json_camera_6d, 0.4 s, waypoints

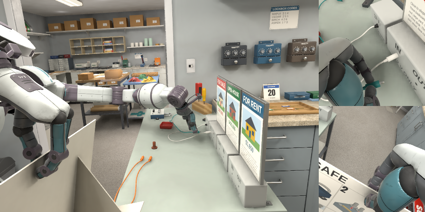R -203 101 399, -8 96 26, 98 12 -16, 0, tips 22 44 152, 29 61 154, 5 62 154. L 197 149 1215, 34 94 -1, -10 3 -99, 0, tips 25 -43 133, 28 -68 135, 9 -56 79. Base. Camera 517, -5 -97 -25
{"right": {"position": [-0.203, 0.101, 0.399], "rotation": [0.182, -0.247, 0.952, 0.980, 0.122, -0.155], "gripper": 0.000, "thumb": [0.022, 0.044, 0.152], "index": [0.029, 0.061, 0.154], "middle": [0.005, 0.062, 0.154]}, "left": {"position": [0.197, 0.149, 1.215], "rotation": [0.936, -0.334, -0.108, -0.105, 0.029, -0.994], "gripper": 0.000, "thumb": [0.025, -0.043, 0.133], "index": [0.028, -0.068, 0.135], "middle": [0.009, -0.056, 0.079]}, "base": [0.000, 0.000, 0.000]}

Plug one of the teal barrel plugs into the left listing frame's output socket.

{"right": {"position": [-0.203, 0.100, 0.399], "rotation": [0.182, -0.248, 0.952, 0.980, 0.122, -0.155], "gripper": 0.000, "thumb": [0.025, 0.073, 0.139], "index": [0.029, 0.041, 0.143], "middle": [0.006, 0.056, 0.151]}, "left": {"position": [0.202, 0.173, 1.191], "rotation": [0.938, -0.343, -0.044, -0.050, -0.007, -0.999], "gripper": 0.000, "thumb": [0.027, -0.058, 0.125], "index": [0.030, -0.055, 0.128], "middle": [0.009, -0.056, 0.077]}, "base": [0.000, 0.000, 0.000]}
